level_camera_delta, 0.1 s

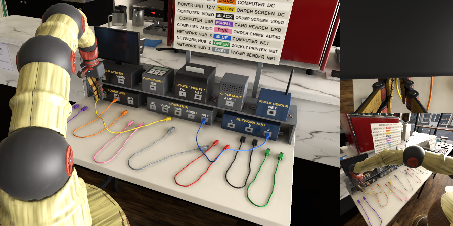R -317 638 1232, 7 98 16, 93 0 -37, 11. Base. Camera 682, 2 51 86, 100 -3 0

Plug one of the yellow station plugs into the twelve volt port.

R504499509501500500490 B500500500
